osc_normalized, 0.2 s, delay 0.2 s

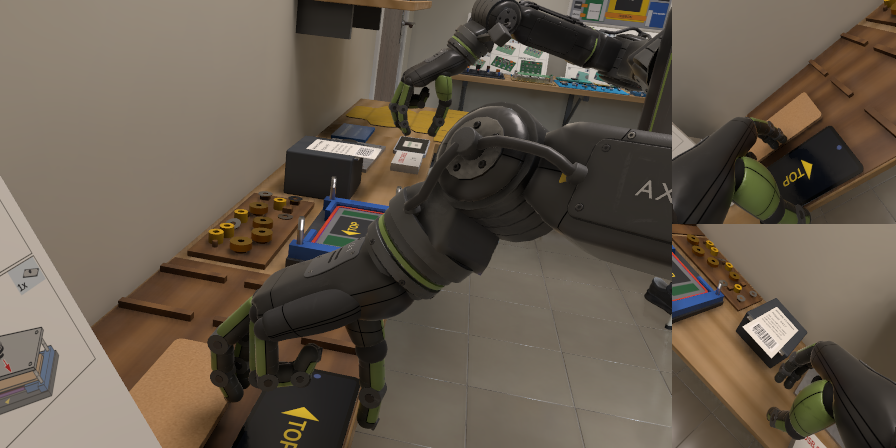R 382 -365 113, -1 0 -100, 97 25 -1, 30, tips 15 24 125, 24 69 126, 6 69 126, -10 40 66, -21 39 59. L 405 340 45, 3 0 -100, -100 1 -3, 84, tips 15 3 124, 24 -96 125, 7 -96 125, -10 -40 65, -21 -39 59. Base. Camera 330 717 327, 15 -92 -35, -98 -20 10

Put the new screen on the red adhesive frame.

[0.000, 0.000, 0.000, 0.000, 0.000, 0.000, 0.37, 0.000, 0.000, 0.000, 0.000, 0.000, 0.000, 0.000, 0.000, 0.000, 0.000, 0.000, 0.000, 0.000, 0.000, 0.000, 0.008, 0.001, -0.034, 0.000, 0.000, 0.000, -0.76, 0.000, 0.000, 0.000, 0.000, 0.000, 0.000, 0.000, 0.000, 0.000, 0.000, 0.000, 0.000, 0.000, 0.000, 0.000, 0.000, 0.000, 0.000]
